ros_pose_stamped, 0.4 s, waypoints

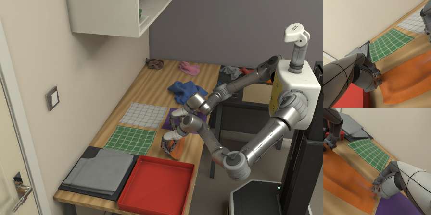R 648 6 57, 1 1 -100, 100 0 1, 0, tips 18 45 134, 23 58 137, 7 54 135, -11 52 131. L 661 204 56, 2 0 -100, -100 0 -2, 0, tips 18 -46 132, 25 -60 136, 5 -59 135, -11 -54 131. Base. Camera 493 1594 1195, 13 -84 -53, -99 -15 0
right_pose: {position: {x: 0.6478, y: 0.0061, z: 0.0567}, orientation: {x: 0.708, y: 0.707, z: 0.006, w: 0.003}}
right_gripper: {position: 0.0000}
right_thumb: {thumb_x: 0.0177, thumb_y: 0.0448, thumb_z: 0.1335}
right_index: {index_x: 0.0229, index_y: 0.0579, index_z: 0.1367}
right_middle: {middle_x: 0.0071, middle_y: 0.0544, middle_z: 0.1354}
right_ring: {ring_x: -0.0114, ring_y: 0.0517, ring_z: 0.1312}
left_pose: {position: {x: 0.6611, y: 0.2044, z: 0.0564}, orientation: {x: -0.708, y: 0.706, z: -0.007, w: 0.004}}
left_gripper: {position: 0.0000}
left_thumb: {thumb_x: 0.0179, thumb_y: -0.0460, thumb_z: 0.1324}
left_index: {index_x: 0.0248, index_y: -0.0600, index_z: 0.1356}
left_middle: {middle_x: 0.0055, middle_y: -0.0587, middle_z: 0.1348}
left_ring: {ring_x: -0.0110, ring_y: -0.0537, ring_z: 0.1312}
base: {forward: 0.0000, left: 0.0000, turn_left: 0.000}

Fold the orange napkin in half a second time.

right_pose: {position: {x: 0.6704, y: 0.0039, z: 0.0492}, orientation: {x: 0.708, y: 0.706, z: 0.007, w: 0.002}}
right_thumb: {thumb_x: 0.0207, thumb_y: 0.0707, thumb_z: 0.1213}
right_index: {index_x: 0.0211, index_y: 0.0377, index_z: 0.1275}
right_middle: {middle_x: 0.0060, middle_y: 0.0458, middle_z: 0.1305}
right_ring: {ring_x: -0.0115, ring_y: 0.0524, ring_z: 0.1312}
left_pose: {position: {x: 0.6863, y: 0.2062, z: 0.0484}, orientation: {x: -0.708, y: 0.706, z: -0.007, w: 0.004}}
left_thumb: {thumb_x: 0.0198, thumb_y: -0.0678, thumb_z: 0.1220}
left_index: {index_x: 0.0217, index_y: -0.0430, index_z: 0.1282}
left_middle: {middle_x: 0.0059, middle_y: -0.0512, middle_z: 0.1310}
left_ring: {ring_x: -0.0110, ring_y: -0.0538, ring_z: 0.1312}
